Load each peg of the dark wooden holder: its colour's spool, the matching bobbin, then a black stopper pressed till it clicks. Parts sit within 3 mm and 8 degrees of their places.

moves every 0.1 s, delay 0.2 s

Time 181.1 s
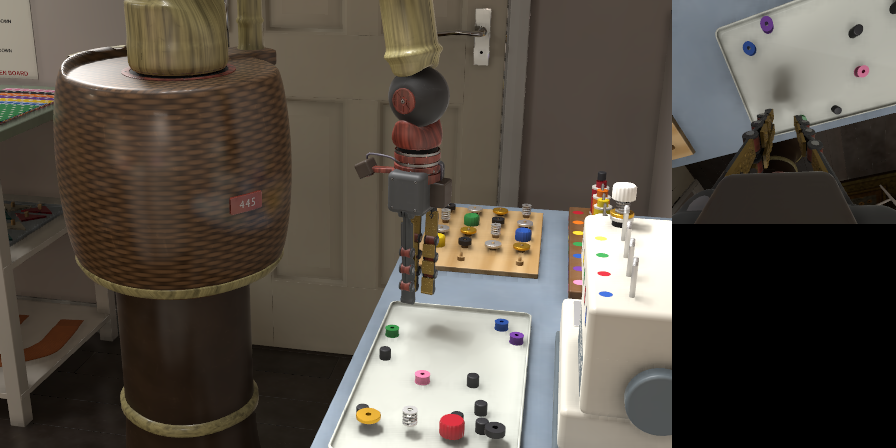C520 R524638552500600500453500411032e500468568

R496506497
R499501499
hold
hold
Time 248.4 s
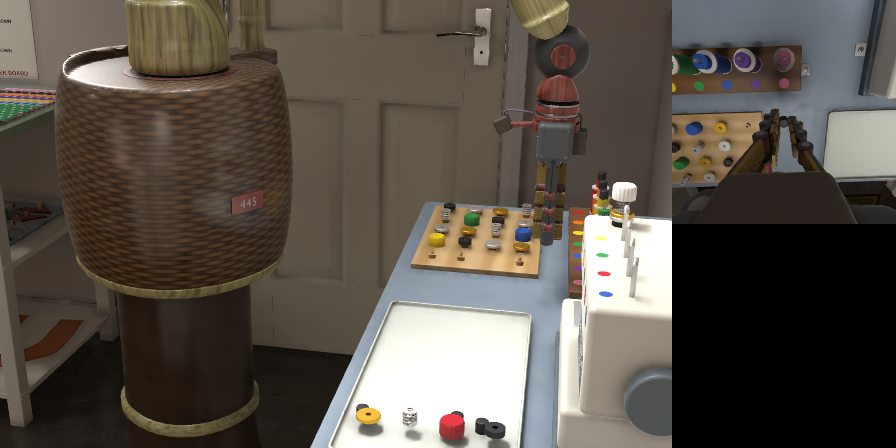C520 R586626592499600499478499402013e525472604

R535487541501501499500
R536487540
R535488538
R532491533
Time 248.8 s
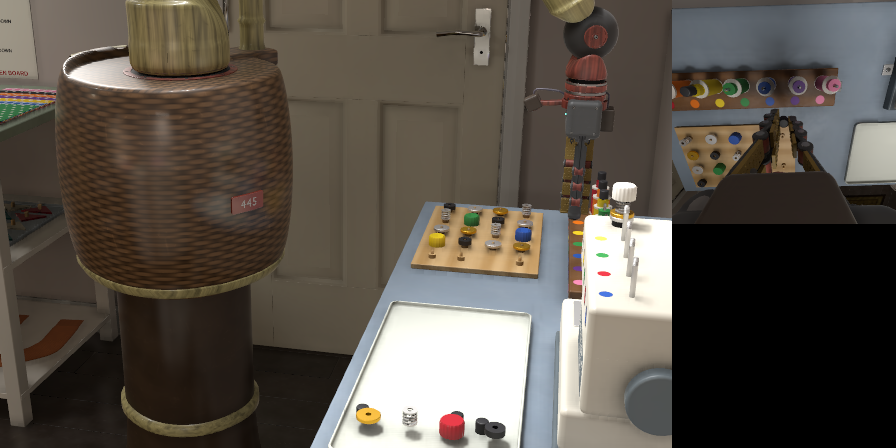C520 R600622609499600499477499403013e530476614

R527494527
R517500517500501500500
R509504510
R502504503
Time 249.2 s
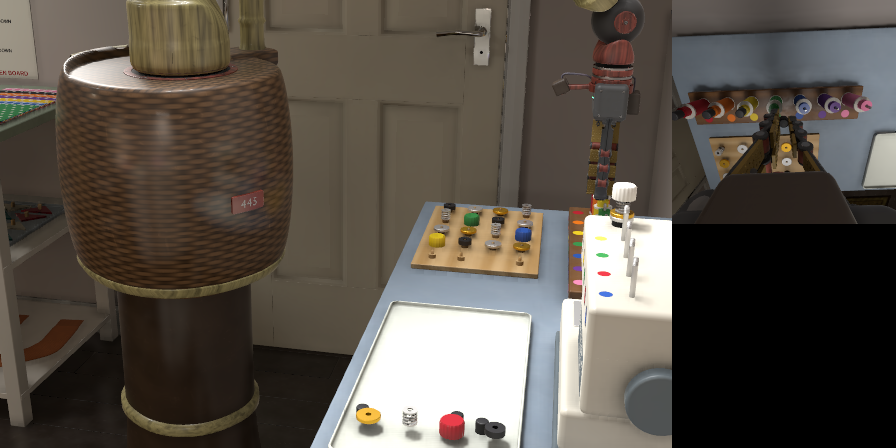C520 R614620622499600499477499403013e534482620

hold
hold
hold
hold
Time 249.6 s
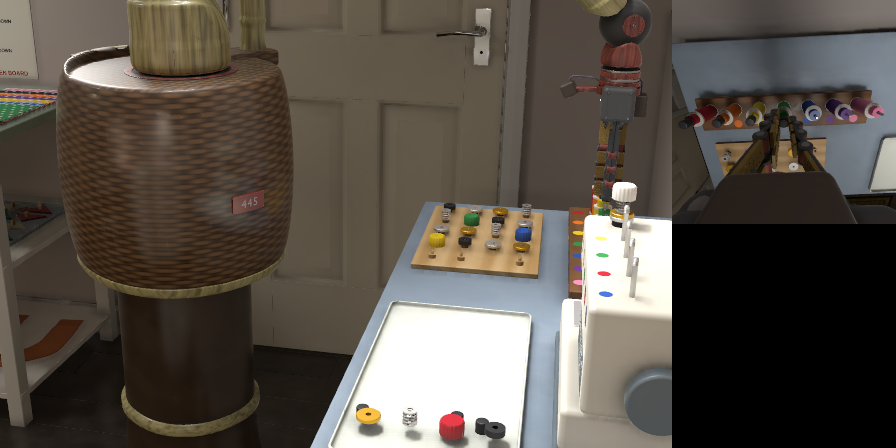C520 R615621623499600499476499403013e535483621

hold
R499499501
R498500500
R498501500
R498502500
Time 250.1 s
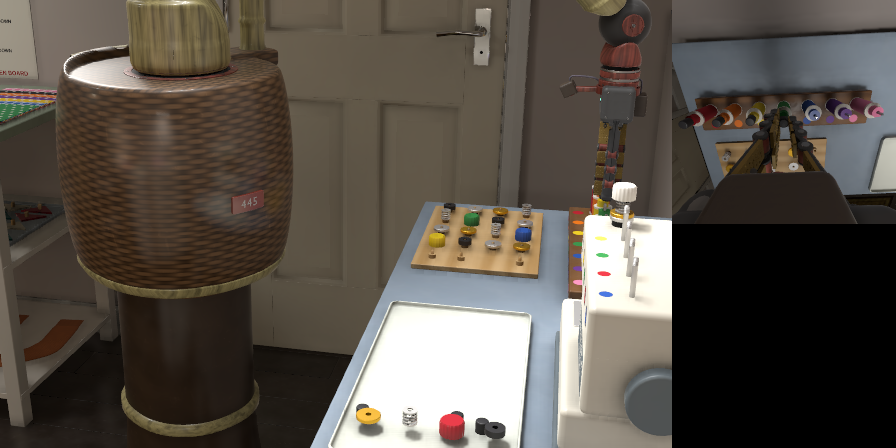C520 R615622624499600499476499403013e535484621

R499502500
R499503500
R498502500
R498503500500500499500
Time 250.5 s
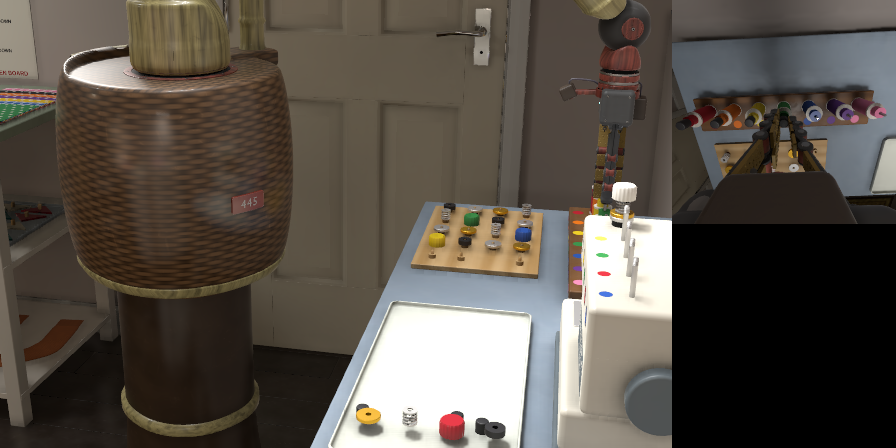C520 R615623624498600499476499403013e536485621

R499503500
hold
hold
R498498500
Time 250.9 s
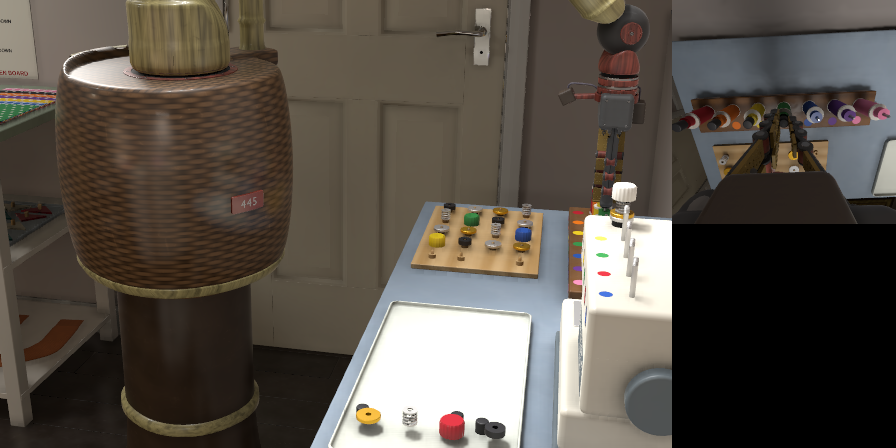C520 R615625624499600499476499403013e536486621

hold
R499498500
hold
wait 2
R498503500
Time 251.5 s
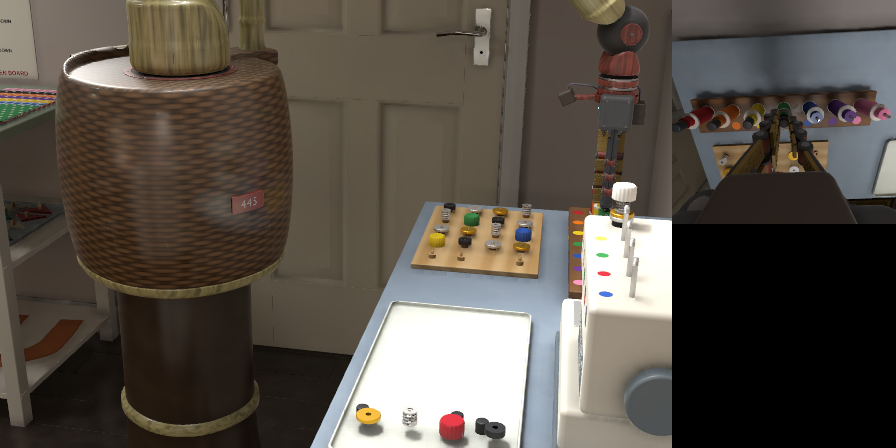C520 R615625624499600499476499403013e536486621

R497508500
R495513500
R494517500
R494519500
R494519500
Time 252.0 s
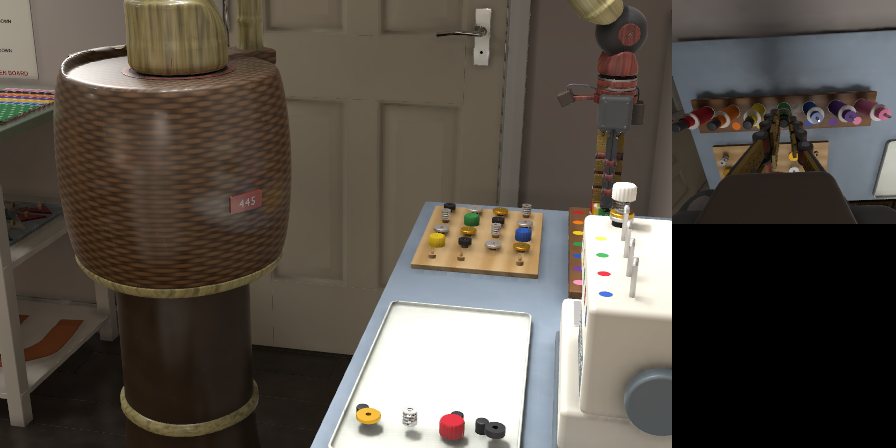C520 R615625624500600499476499403013e536487621

hold
R494518500
R495513500
R497507500
